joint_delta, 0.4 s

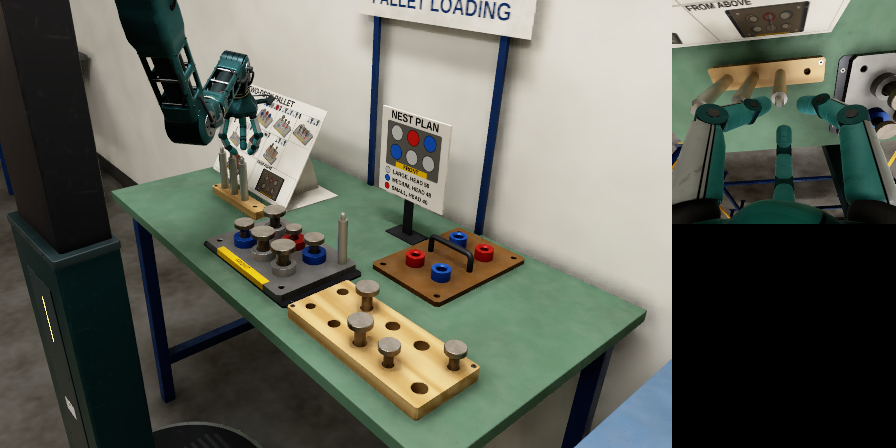R joints -34 18 94 10 -74 164, 450 276 997, 0 -1 -100, -64 -77 1, 32, tips 0 -25 153, 21 12 153, -21 12 152. Torso joints 841. Base. Camera -387 -977 1511, 62 65 -45, 73 -68 1

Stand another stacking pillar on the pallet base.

R496501489502516500501t500501499i500499499m501500499 B500500500
